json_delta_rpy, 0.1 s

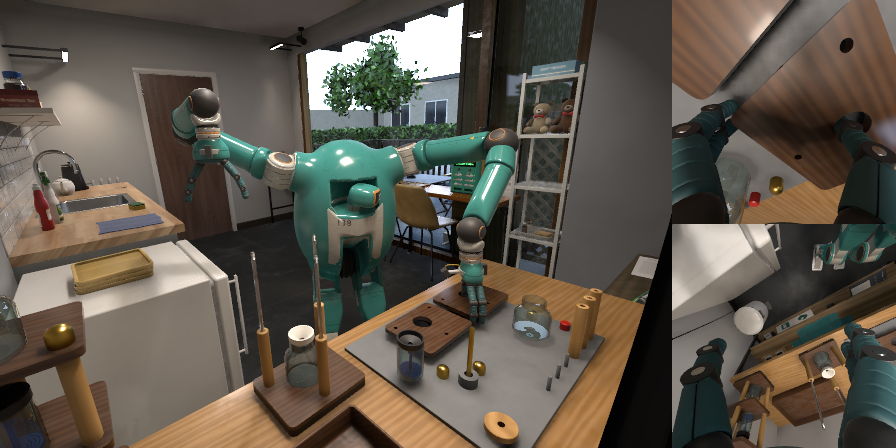R 249 -421 1157, 0 -1 -100, 0 100 -1, 126, tips 0 -75 146, 12 74 147, -12 74 147. L 432 255 801, 3 6 -100, -95 31 -1, 102, tips 0 61 146, 12 -57 146, -12 -59 147. Base. Camera 1170 -285 1315, -94 19 -28, 22 98 -5

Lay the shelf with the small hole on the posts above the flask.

{"left": {"grip": 0.67, "thumb": {"thumb_x": 0.0, "thumb_y": -2.9, "thumb_z": -0.6}, "index": {"index_x": 0.0, "index_y": 1.5, "index_z": -0.7}, "middle": {"middle_x": 0.0, "middle_y": 2.4, "middle_z": -0.7}}}
